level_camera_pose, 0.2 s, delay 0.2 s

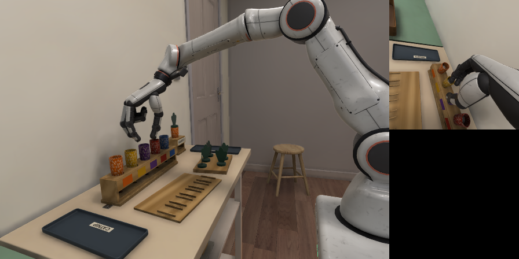R -178 157 751, -1 100 0, -92 -1 -38, 33, tips 21 39 176, 33 93 178, 9 94 177, -14 57 93, -30 55 84. Base. Camera 1103, -1 19 98, 100 4 0
R455539438499600500408499462033t500500500i500500500m500500500r500500500l500500500 B500500500

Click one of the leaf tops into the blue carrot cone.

R472541456501600500407501462033t500501500i500499500m500499500r500500499
